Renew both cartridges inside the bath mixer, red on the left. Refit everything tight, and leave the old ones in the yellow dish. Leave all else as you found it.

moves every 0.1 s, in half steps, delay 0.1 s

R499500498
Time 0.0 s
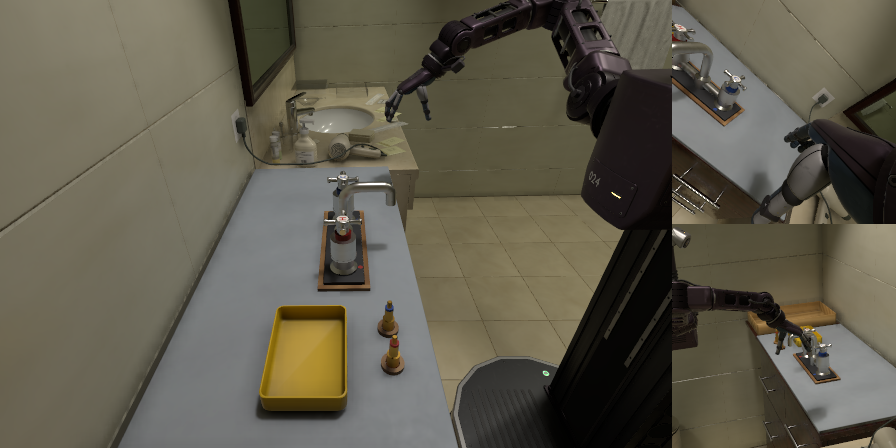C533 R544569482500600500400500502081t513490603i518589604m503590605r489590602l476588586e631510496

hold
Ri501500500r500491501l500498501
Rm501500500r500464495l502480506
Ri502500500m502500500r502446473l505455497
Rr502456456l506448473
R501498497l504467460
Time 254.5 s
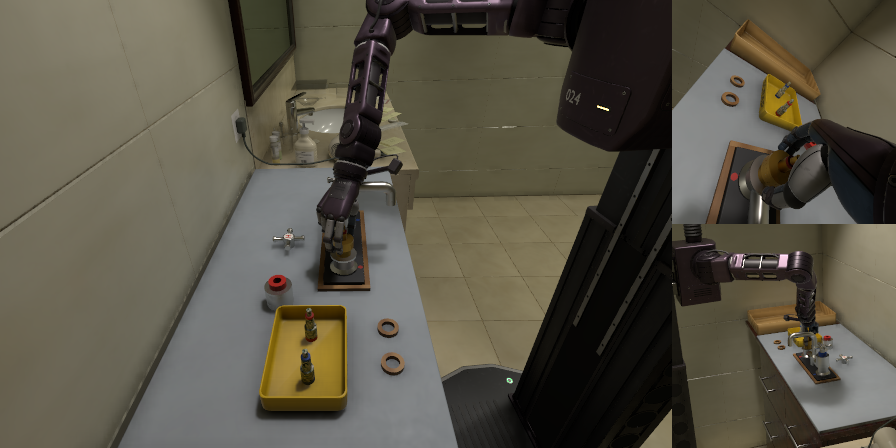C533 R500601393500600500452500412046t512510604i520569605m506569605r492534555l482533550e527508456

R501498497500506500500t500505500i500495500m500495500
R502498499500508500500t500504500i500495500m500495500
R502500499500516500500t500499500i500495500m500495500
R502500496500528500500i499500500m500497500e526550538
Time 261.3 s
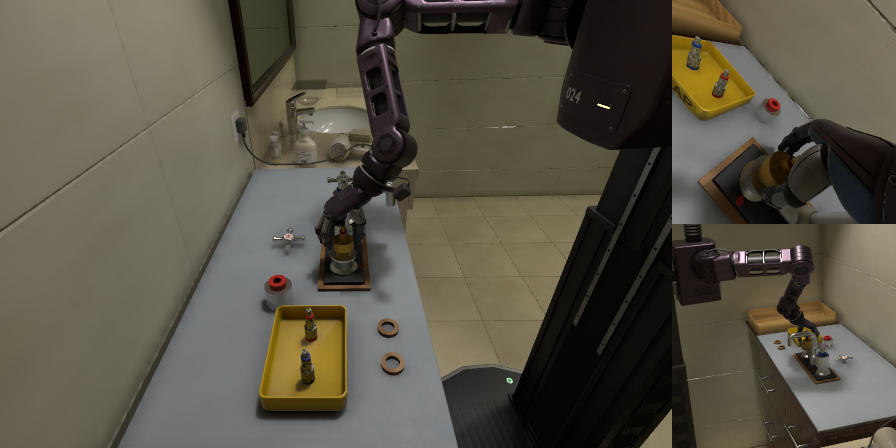C533 R501601393501600500403501474046t512510605i520568605m505569606r492534555l482533550e521506440

R499500506498386501500e548534600
R498500504498392501500e517494534
R496496498497428502500
R495496496
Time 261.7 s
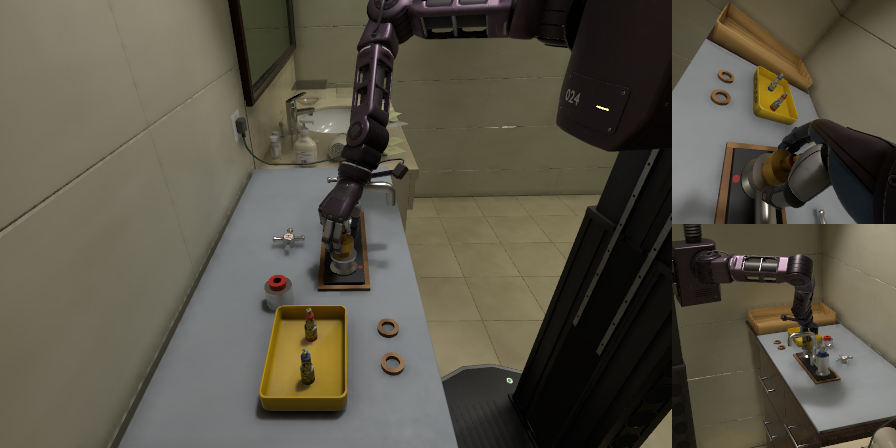C533 R501601393500600501446501416046t512510605i520568605m505569606r492534555l482533550e528510457

hold
hold
hold
hold
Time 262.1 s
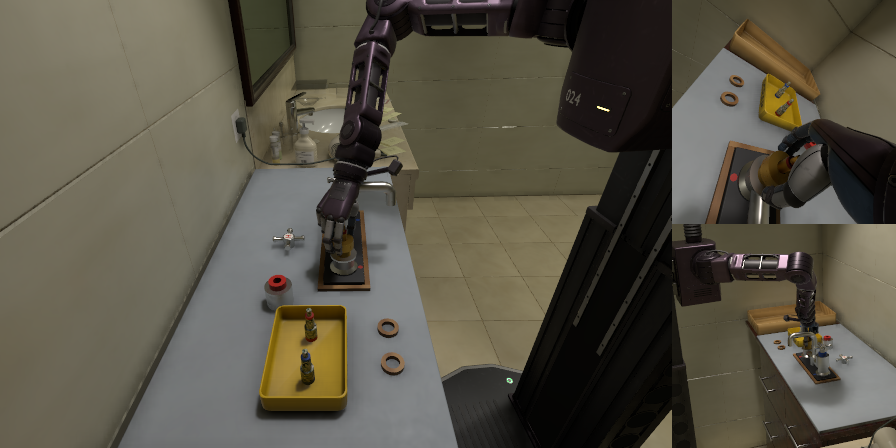C533 R500601393499600500452500412046t512510605i520568605m505569606r492534555l482533550e527508456

Rt500505500i500495500m500494500
R501500497500504500500
Ri500495500m500494500
R502498499500506500500t500504500i500495500m500494500
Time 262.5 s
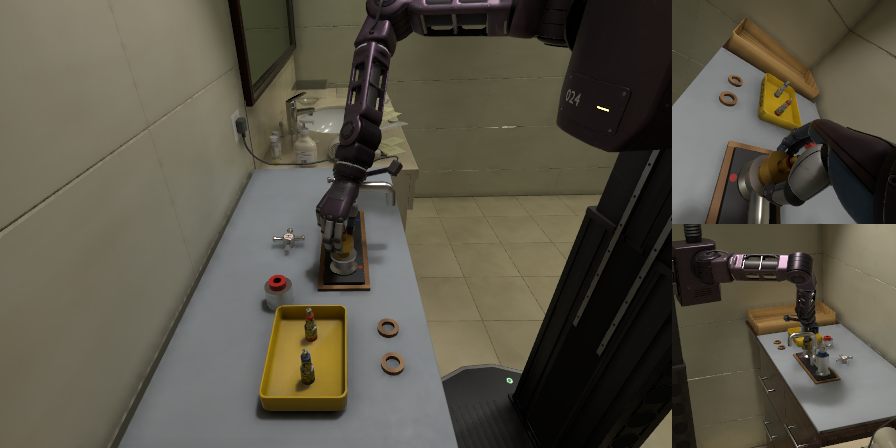C533 R500601393500600500450500413038t512514605i520564605m505564606r492534555l482533550e527509456

R502498499500516500500t500499500i500494500m500494500
R503500498500530500500t500503500i500498500m500497499e525548536
R503500498500562500500t501512498i499495499m500495498r500500498l501500499e543590551
R504500502502592499500t503522495i499493498m500493497l501500498
